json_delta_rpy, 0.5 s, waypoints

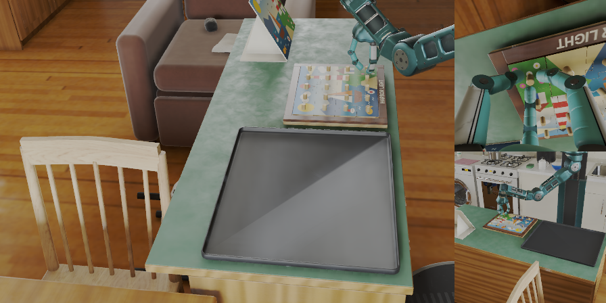R 263 -513 41, 0 0 -100, 81 58 0, 22, tips 0 -19 152, 17 10 152, -16 9 152. Base. Camera 618 1096 879, 5 -82 -57, -100 0 -7

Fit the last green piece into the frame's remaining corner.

{"arm": {"position": {"x": -0.2, "y": 0.3, "z": 58.1}, "rotation": {"roll": -2.1, "pitch": -0.6, "yaw": 0.4}, "grip": 0.23, "thumb": {"thumb_x": 0.0, "thumb_y": -5.9, "thumb_z": 0.0}, "index": {"index_x": 4.7, "index_y": 2.8, "index_z": -0.3}, "middle": {"middle_x": -5.9, "middle_y": 3.0, "middle_z": 0.0}}}
